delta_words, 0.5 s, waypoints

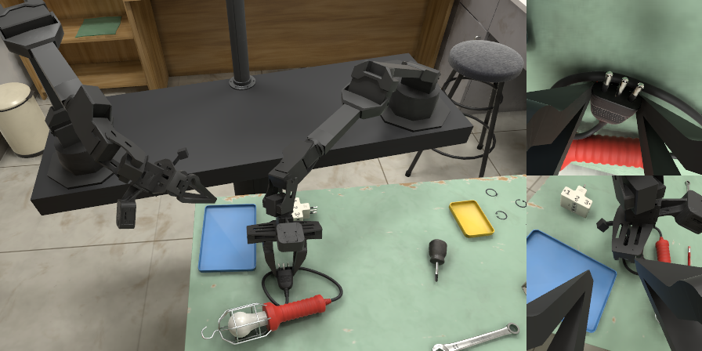R -132 577 495, 73 68 -1, 49 -54 -69, 34. L 14 744 431, 0 87 -50, 99 5 9, 33. Camera 760, -3 72 69, 100 4 0

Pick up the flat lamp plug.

R right 14 down 13 tipaway 0 open 1 L up 9 away 15 tipaway 3 cw 13 tipleft 11 close 5
